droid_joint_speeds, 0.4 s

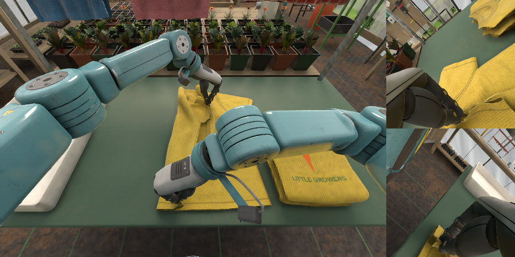R joints 85 24 -79 133 69 -68 16, 316 33 60, 0 0 -100, -1 100 0, 0, tips 15 42 125, 21 50 126, 2 47 125. L joints 97 0 -82 41 100 -59 -36, 654 -54 52, 0 0 -100, -32 95 0, 0, tips 13 -45 125, 22 -47 125, 5 -49 124. Torso joints 187. Base. Head 0 50. Camera 199 0 435, 64 0 -77, 0 -100 0

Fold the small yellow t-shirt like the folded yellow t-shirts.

[0.00, 0.00, 0.00, 0.00, 0.00, 0.00, 0.00, 1.00, 0.000, 0.000, 0.000, 0.000, 0.000, 0.000, 0.000, 0.000, 0.000, 0.02, 0.02, 0.01, 0.03, 0.00, -0.02, 0.02, 1.00, 0.000, -0.002, -0.002, 0.000, 0.000, 0.000, 0.000, 0.000, 0.000, 0.000, 0.000, 0.000, 0.000, 0.00, 0.00]
